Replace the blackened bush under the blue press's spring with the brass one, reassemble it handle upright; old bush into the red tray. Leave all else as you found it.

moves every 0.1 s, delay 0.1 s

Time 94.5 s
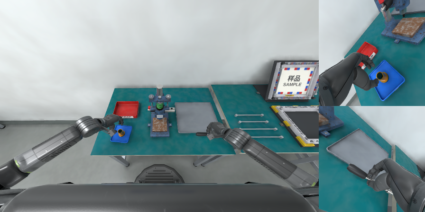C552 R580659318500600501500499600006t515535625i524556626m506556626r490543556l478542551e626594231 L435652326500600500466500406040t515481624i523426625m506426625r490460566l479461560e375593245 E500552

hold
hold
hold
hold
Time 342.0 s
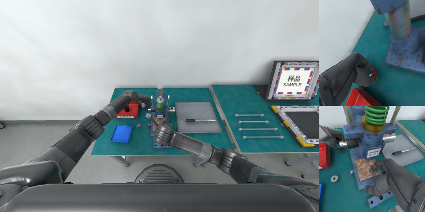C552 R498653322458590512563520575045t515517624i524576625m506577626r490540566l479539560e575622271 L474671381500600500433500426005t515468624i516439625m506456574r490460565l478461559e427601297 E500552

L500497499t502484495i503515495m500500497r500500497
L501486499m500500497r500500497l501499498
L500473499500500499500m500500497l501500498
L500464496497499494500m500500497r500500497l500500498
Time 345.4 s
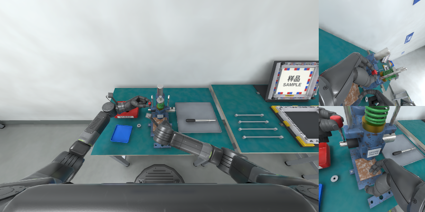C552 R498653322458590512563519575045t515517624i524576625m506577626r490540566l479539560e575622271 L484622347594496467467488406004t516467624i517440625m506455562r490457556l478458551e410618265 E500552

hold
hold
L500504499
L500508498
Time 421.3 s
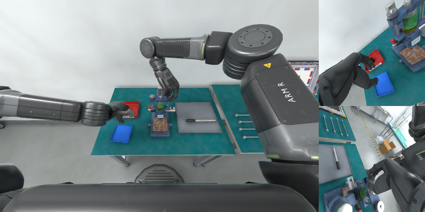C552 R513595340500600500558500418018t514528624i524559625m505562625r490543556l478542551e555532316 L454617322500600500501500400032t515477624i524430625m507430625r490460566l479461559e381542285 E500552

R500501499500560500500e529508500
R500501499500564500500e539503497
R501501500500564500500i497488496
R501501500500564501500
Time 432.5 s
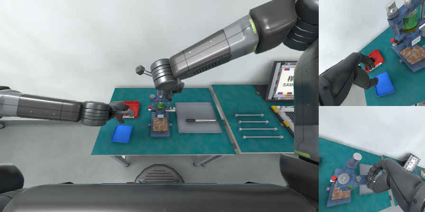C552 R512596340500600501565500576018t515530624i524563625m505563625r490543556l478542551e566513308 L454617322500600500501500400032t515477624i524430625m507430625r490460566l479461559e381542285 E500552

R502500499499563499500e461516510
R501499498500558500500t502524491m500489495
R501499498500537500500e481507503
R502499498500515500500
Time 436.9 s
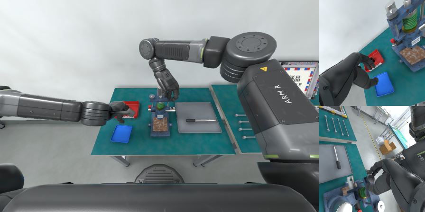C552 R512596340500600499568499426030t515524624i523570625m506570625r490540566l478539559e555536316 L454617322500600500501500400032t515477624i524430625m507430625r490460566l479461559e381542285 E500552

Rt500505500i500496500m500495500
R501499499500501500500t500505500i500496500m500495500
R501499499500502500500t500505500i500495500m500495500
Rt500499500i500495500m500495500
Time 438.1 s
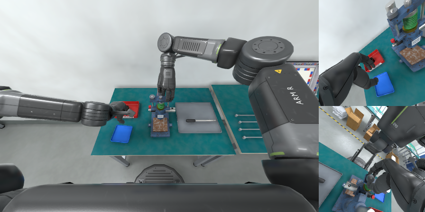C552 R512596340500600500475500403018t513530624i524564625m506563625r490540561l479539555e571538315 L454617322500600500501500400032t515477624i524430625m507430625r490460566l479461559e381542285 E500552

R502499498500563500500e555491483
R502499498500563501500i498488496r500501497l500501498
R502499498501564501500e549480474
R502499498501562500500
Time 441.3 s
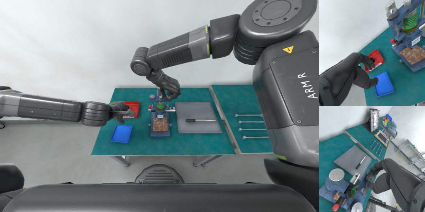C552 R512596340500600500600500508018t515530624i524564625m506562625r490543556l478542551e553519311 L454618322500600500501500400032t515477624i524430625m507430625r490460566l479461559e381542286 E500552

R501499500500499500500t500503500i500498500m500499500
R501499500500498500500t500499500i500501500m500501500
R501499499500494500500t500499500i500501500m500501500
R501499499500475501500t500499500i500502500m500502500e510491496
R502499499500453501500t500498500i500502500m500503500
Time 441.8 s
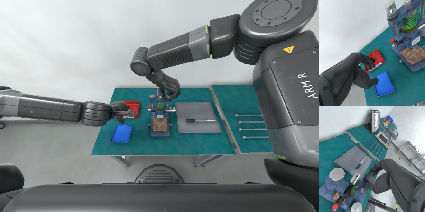C552 R512596340501600500599499516023t515528625i524566625m506564625r490543556l478542551e555518311 L454618322500600500501500400032t515477624i524430625m507430625r490460566l479461559e381542286 E500552

R502499499500440500500t500496500i499504500m500505500r500499502l500499502e532484491
R502499498500437500500t500496500i500502500r500499504l500499503e544494493
R502499498500438500500i500501500r500497505l501498506e554505494
R501499498500438501500t500499500r500499506l500499504
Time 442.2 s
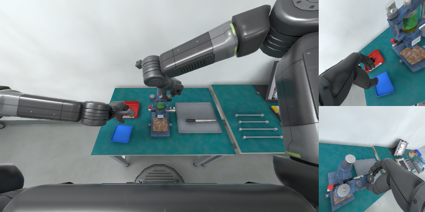C552 R512596340500600500555500583031t515524625i524570626m506569625r490542559l478541553e572515308 L454617322500600500501500400032t515477624i524430625m507430625r490460566l479461559e381542286 E500552

R501499499500437501500t500501500r500500504l500500503e560508484
R501499499500438500500t500501500r500501503l500500502
R501499499501446500500r500500502
R502499499500455501500l501500501e533508485
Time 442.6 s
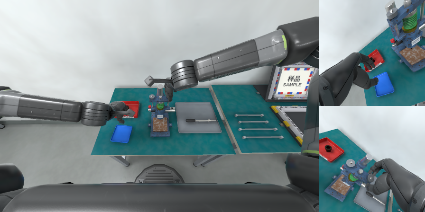C552 R512596340501600500471500596031t515524625i524570625m506570625r490541564l478540558e594519302 L454617322500600500501500400032t515477624i524430625m507430625r490460566l479461559e380542285 E500552

R502499500500459501500r500499501l501500501
R501499501500463501500r500499501
R500499501500466501500
R500499501500467501500l500499501e512525502
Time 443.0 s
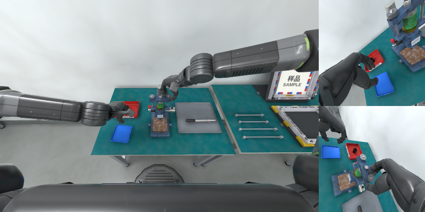C552 R512596339500600500424500565030t515524625i524570625m506570625r490540566l479540559e601522298 L454617322500600500501500400032t515477624i524430625m507430625r490460566l479461559e380542285 E500552

R500499500500466500500e513541506
R502500500500463500500e510556509
R502499499500460500500e500557512
R502500499501456500500e489552514
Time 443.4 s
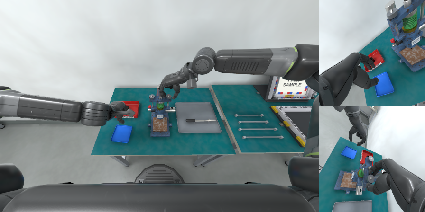C552 R512596340500600499402500520030t515524625i524569625m506570625r490540566l479539560e604542302 L454617322500600500501500400032t515477624i524430625m507430625r490460566l479461559e380542285 E500552

R500499499501450500500
R499499500500444500500
R499499500500440500500m500499500
R499499499500438500500e446499523
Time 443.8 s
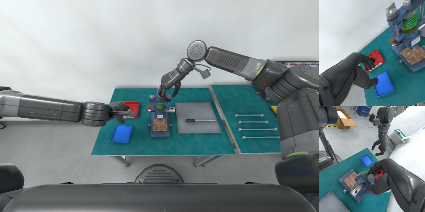C552 R512597340500600499414500450030t515524625i524569625m506570625r490540566l479539560e590553310 L454618322500600500501500400032t515477624i524430625m507430625r490460566l479461559e380542285 E500552

R500499499501437500500
R500498499501437500500e444487515
R500499499501437499500e446474510
R500498499501437499500e449464505
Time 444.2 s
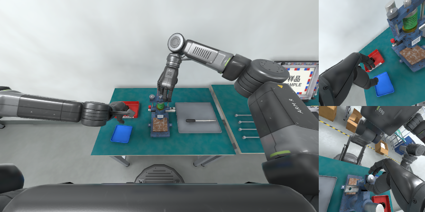C552 R512596340498600499485499401030t515524625i524569625m506569625r490540566l479539560e568547316 L454617322500600500501500400032t515477624i524430625m507430625r490460566l479461559e380542285 E500552

R501498500502437499500e459465500
R502498500501441499500e469470497
R502498499501462499500
hold
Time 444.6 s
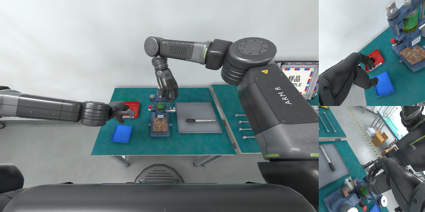C552 R512596340500600499563499423030t515524625i524569625m506569625r490540566l479539560e556536316 L454617322500600500501500400032t515477624i524430625m507430625r490460566l479461559e381542285 E500552

R502500500500497500500
hold
hold
hold
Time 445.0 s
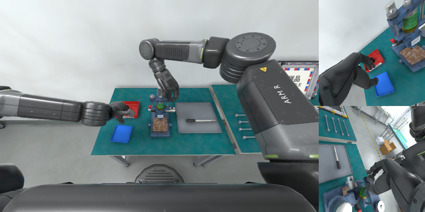C552 R512596340500600499568499427030t515524625i524569625m506569625r490540566l479539560e555536316 L454617322500600500501500400032t515477624i524430625m507430625r490460566l479461559e381542285 E500552

hold
R501498498501501500500t500506500i500495500m500495500
hold
R501499499500502500500t500506500i500494500m500495500
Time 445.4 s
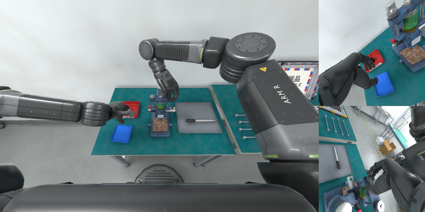C552 R512596340500600500567500426025t515527625i524567626m506567626r490540566l479539560e556536316 L454617322500600500501500400032t515477624i524430625m507430625r490460566l479461559e381542285 E500552

Rt500500499i500494500m500495500
R501499499500502500500t501502499i500499499m500499499
R501499499500505500500t501512497i499495498m500496498r500501499l500500499
R501499499500525501500t502523494i498491497m500492496r500500497l501500497e508502500
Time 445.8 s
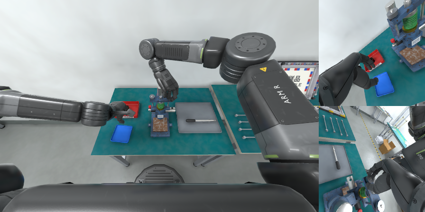C552 R512596340501600500565499424022t515527624i524564625m506564625r490540566l478539560e555536316 L454617322500600500501500400032t515477624i524430625m507430625r490460566l479461559e381542285 E500552

R502499499501548500500t503528490i498488496m500488495
R503499499500560500500i498487496r500500497l501501497e531505499
R503499499500562500500m499488495r500500497l501501497
R503499498500563500500t505525491i497487496r500500497e548499493
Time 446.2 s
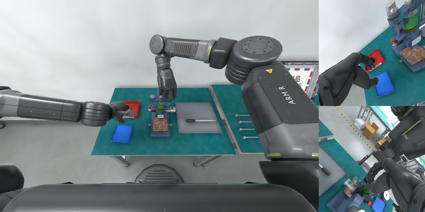C552 R512596340500600500505500400018t513530624i525563625m507563625r490540562l479539556e567538316 L454617322500600500501500400032t515477624i524430625m507430625r490460566l479461559e381542285 E500552

R502499498500563501500r500500497l500500498
R502499498500563501500e557492482
R502499498500563500500t506526491r500501497l500500498e554485477
R502499498500563500500
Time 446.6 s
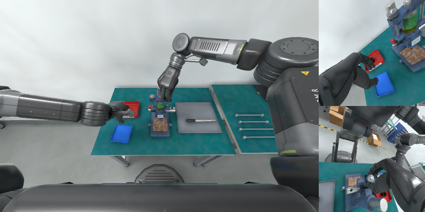C552 R512596340500600500425500434018t513530624i524564625m506563625r490540559l479540553e588534309 L454617322500600500501500400032t515477624i524430625m507430625r490460566l479461559e380542285 E500552

R502499498501561500500e537471473
R501499497501556501500i498486495r499501499l500501499
R500499497501550501500e501449478
R500499497500543501500
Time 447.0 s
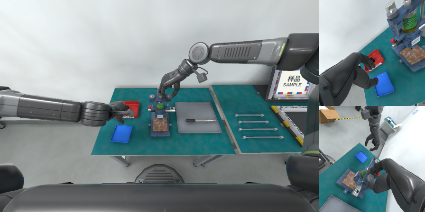C552 R512596340500600500401500510018t514530624i524564625m506563625r490541557l479540552e597520300 L454617322500600500501500400032t515477624i524430625m507430625r490460566l479461559e380542285 E500552

R500499497500530500500r500501499l500501499
R500499497500519500500
R500499497501514500500
R501499497501513499500e469469491
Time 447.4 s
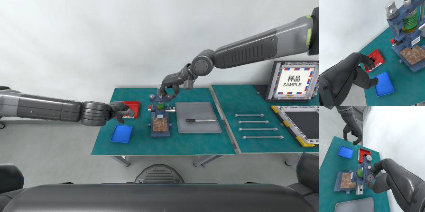C552 R512596340499600499413500548018t514530624i524564625m506563625r490542556l478542551e588503295 L454617322500600500501500400032t515477624i524430625m507430625r490460566l479461559e380542285 E500552

R500499497500513499500e476478493
R500499497500514499500e486488495
R500499497500514500500e491492497
R500499497500513500500e496497499
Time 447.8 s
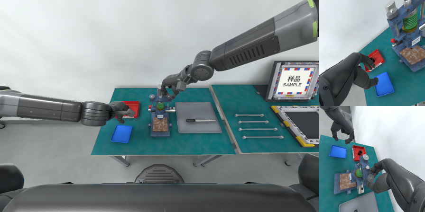C552 R512596340500600500424500565018t514530624i524564625m506563625r490542556l478542551e581497293 L454617322500600500501500400032t515477624i524430625m507430625r490460566l479461559e380542285 E500552

R500500497500516499500e508508504
R500500497500526499500e519523511
R500499497501536500500
R500499498501544500500
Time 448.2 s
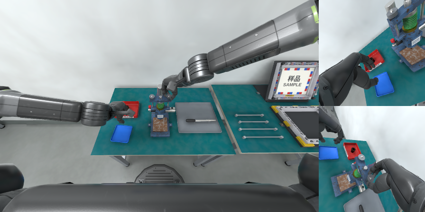C552 R512596340500600499447501585018t514530624i524564625m506563625r490542556l478542551e585503296 L454617322500600500501500400032t515477624i524430625m507430625r490460566l479461559e380542285 E500552

R499499498501551499500e462497512
R499499498500558499500e452499515
R499499499501562499500e461521525
R499499499500563499500e472543533
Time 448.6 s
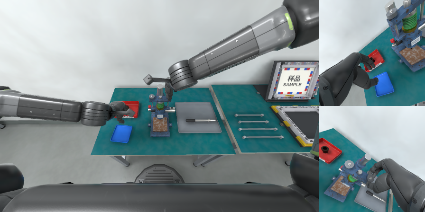C552 R512596340499600500519500598018t515530624i524564625m506563625r490542556l478542551e571505303 L454617322500600500501500400032t515477624i524430625m507430625r490460566l479461559e381542286 E500552

R500499499500563499500e470541528
R500499500500562499500
R500499499500562499500e461513508
R500499499500556499500
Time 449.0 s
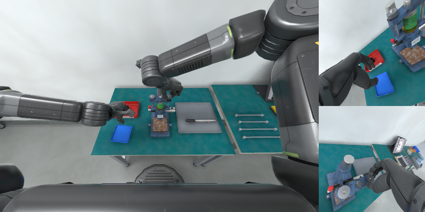C552 R512596340500600500588500547018t515530624i524564625m506562625r490542556l478542551e557518311 L454618322500600500501500400032t515477624i524430625m507430625r490460566l479461559e381542285 E500552

R501499499500533499500
Rt503525490r500501500
hold
R501499499500500500500
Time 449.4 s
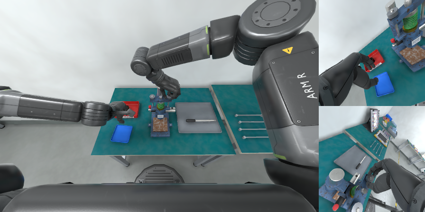C552 R512596340500600500600500508018t515530624i524564625m506562625r490543556l478542551e554520312 L454617322500600500501500400032t515477624i524430625m507430625r490460566l479461559e381542285 E500552

Rt502517495i499491497m500493497
R501499499500499500500t500504499i500498499m500498499
Rt500499500i500501500m500501500
R501499499500498501500t500499500i500501500m500501500
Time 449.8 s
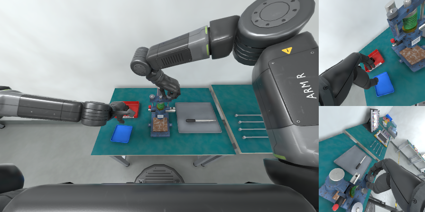C552 R512596340501600500600499509021t515529624i524565625m506563625r490543556l478542551e553520312 L454617322500600500501500400032t515477624i524430625m507430625r490460566l479461559e381542285 E500552

R501499499500491501500t500498500i500502500m500502500
R501499499500470500500t500498500i500502500m500502500e511488495
R501499499500449500500t500495500i499504500m500505500r500499502l500499501
R502498499501439500500t500497500r500500504l501497503
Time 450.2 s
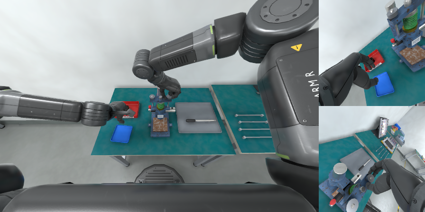C552 R512596340500600500589500546027t515526624i524568625m506567625r490543556l478541551e558516310 L454617322500600500501500400032t515477624i524430625m507430625r490460566l479461559e381542285 E500552

R502499498501437501500i500501500m501503500r500499505l501498505e543488490
R502499498500438501500r500499503
R501499499500439500500r500497504l500500502e554499486
R501499499500438500500r500499504l500500502
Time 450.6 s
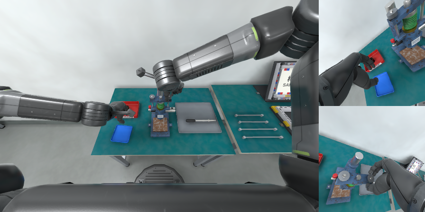C552 R512596340500600500520500598031t515524624i524569625m506570625r490541562l479539556e578513306 L454617322500600500501500400032t515477624i524430625m507430625r490460566l479461559e381542286 E500552

R501499499500440500500r500499504e554508482
R502498500500449501500l500500502
R502499500500457501500l500500502e526501486
R501500500500461501500
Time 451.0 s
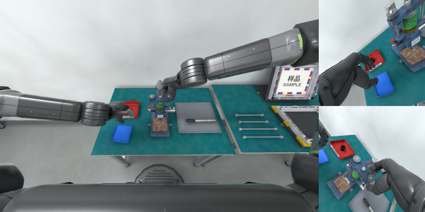C552 R512596339501600499447501585031t515524624i524569625m506570625r490540566l478539558e595516299 L454617322500600500501500400032t515477624i524430625m507430625r490460566l479461559e380542285 E500552

R501499500500465501500l501500502
R500498501500468501500e514516499
R500498501501469501500e517533504
R501499500501469500500e519548507
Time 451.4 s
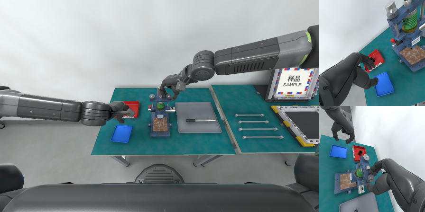C552 R512596340500600500414500551031t515524624i524569625m506570625r490540566l479539560e601522299 L454617322500600500501500400032t515477624i524430625m507430625r490460566l479461559e381542285 E500552

R502500500500466500500e514557509
R502500500500461500500e503558512
R501500499500457500500e492558514
R500499499501450500500
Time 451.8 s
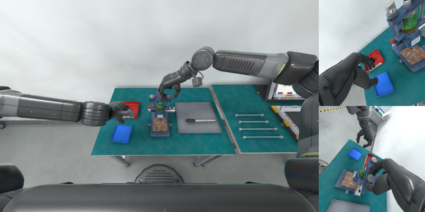C552 R512596340500600500400500501031t515524624i524569625m506570625r490540566l479539560e602545303 L454617322500600500501500400032t515477624i524430625m507430625r490460566l479461559e380542285 E500552

R500500499500443500500
R499499499500438500500
R499499499500436500500e443502525
R499499499501437500500
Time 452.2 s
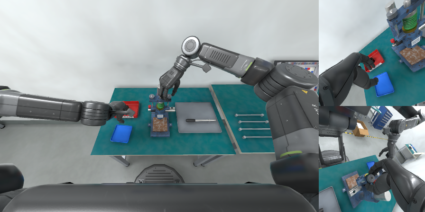C552 R512596340499600499433499426031t515524624i524569625m506570625r490540566l479539560e585552312 L454617322500600500501500400032t515477624i524430625m507430625r490460566l479461559e380542285 E500552

R499499499501438500500e444489515
R499499499501437499500e445473510
R500497499502437499500e450462505
R501497500502436499500e457466501
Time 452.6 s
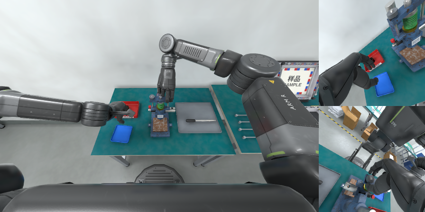C552 R512597339499600499516499401031t515524624i524569625m506570625r490540566l479539560e564544317 L454618322500600500501500400032t515477624i524430625m507430625r490460566l479461559e381542285 E500552

R502499500501440499500e468470497
R502498499501460499500
R502498500501483499500
R502499500
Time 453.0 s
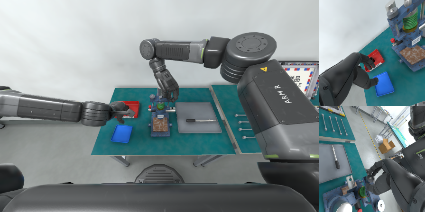C552 R512596340500600500568500427031t515524624i524569625m506570625r490540566l479539560e556536316 L454617322500600500501500400032t515477624i524430625m507430625r490460566l479461559e381542286 E500552

hold
hold
hold
R500499498
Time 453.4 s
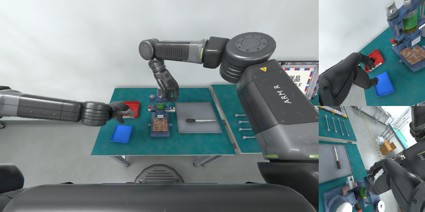C552 R512596340500600500568500427031t515524624i524569625m506570625r490540566l479539560e555536316 L454617322500600500501500400032t515477624i524430625m507430625r490460566l479461559e381542285 E500552

hold
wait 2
R501499499500501500500t500505500i500495500m500495500
hold
R501499499500502500500t500505500i500495500m500495500
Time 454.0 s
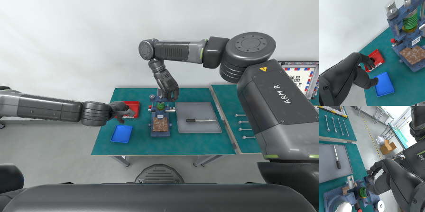C552 R512596340500600500567500426026t515526624i524567625m506567625r490540566l479539560e555536316 L454617322500600500501500400032t515477624i524430625m507430625r490460566l479461559e381542285 E500552

Rt501500500i500495500m500495500
Ri499500500m500495500
R501499499500505500500t501507498i499497499m500498499l500500499
R501500500500525500500t502520494i498492497m499494496r500501498l500500498e506503500
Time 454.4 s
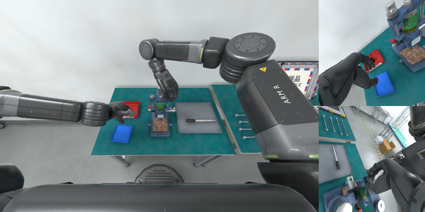C552 R512596340501600500566499425023t515526625i524565626m507563626r490540566l479539560e555536316 L454617322500600500501500400032t515477624i524430625m507430625r490460566l479461559e381542285 E500552

R501500500500545500500t503529489i498487495m499489494r500500497l500500497
R502499499500556500500i498487496r500500497e529505499
R503499499500559501500t504527490i498485495m500488495r500500497l501500497
R503499498501559500500t504529489i498484495m500487495r500500497e546500494
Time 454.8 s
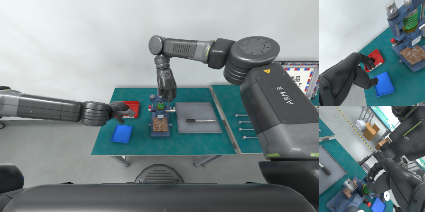C552 R512596340501600500519499402019t514530624i523564625m506563624r490540563l479539557e562538316 L454617322500600500501500400032t515477624i524430625m507430625r490460566l479461559e381542285 E500552

R503499498500559500500r500500497l501501498
R502499498500559500500r500500497l500500498e552493485
R502499498500558501500t506530488l500500498
R502499498501558500500e548484477
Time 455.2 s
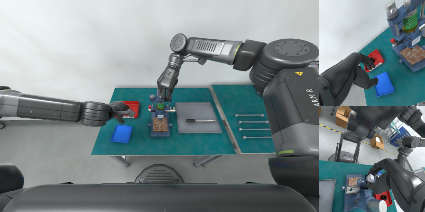C552 R512596340501600500432500427018t512530624i524563625m507563625r491540559l479540554e586536311 L454617322500600500501500400032t515477624i524430625m507430625r490460566l479461559e381542285 E500552

R502499497501558500500t507530488r499501498l500501498e542476474
R502499497501556500500e530466474
R501499497501553501500
R501499497500541501500m498486494r500502499l500501499e499456482
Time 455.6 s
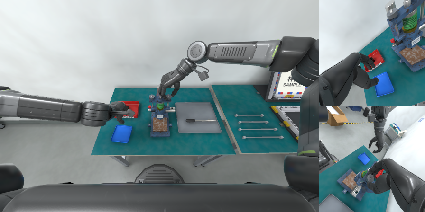C552 R512597340500600500400500499018t513530624i524563625m507563625r490541557l479540552e598524301 L454617322500600500501500400032t515477624i524430625m507430625r490460566l479461559e380542285 E500552

R500499496500526501500
R500499497500516499500
R500499497501513499500
R500499497501513499500
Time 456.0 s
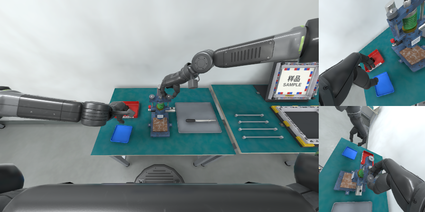C552 R512597340499600499407500536018t513530624i524563625m505562625r490542556l478541551e594511297 L454617322500600500501500400032t515477624i524430625m507430625r490460566l479461559e380542285 E500552

R500499496501513499500
R499499496500513499500
R500499497500513499500e473475492
R500499497500513499500e481483494
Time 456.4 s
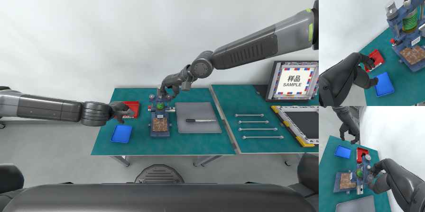C552 R512596340500600500416500553018t513530624i524563625m505562625r490542556l478541551e584500294 L454617322500600500501500400032t515477624i524430625m507430625r490460566l479461559e380542285 E500552

R500499497500513499500t507529488m501488494r500501499l500501500e488489496
R500499497500513500500e491492497
R500499496500514500500e496497499
R499499496501514499500e506505503
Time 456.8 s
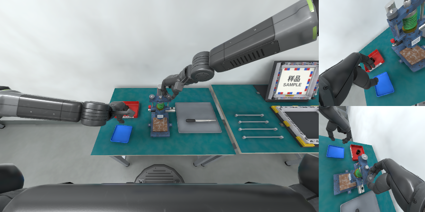C552 R512596340499600499427500569018t514530624i524564625m507563625r490543556l478542551e580496292 L454617322500600500501500400032t515477624i524430625m507430625r490460566l479461559e380542285 E500552

R499499497501514499500e512512506
R499499497501513500500
R499499497500513500500
R499499497500515499500
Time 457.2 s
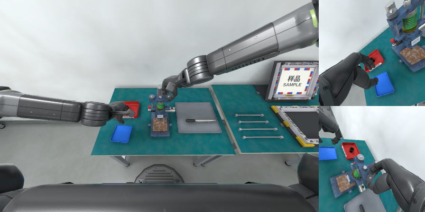C552 R512597340499600500443499582018t514530624i524564625m507563625r490543556l478542551e584501295 L454617322500600500501500400032t515477624i524430625m507430625r490460566l479461559e380542285 E500552

R498499497500528499500
R498499497500543499500e478506513
R498499497501536499500e481507513
R498499497501516499500
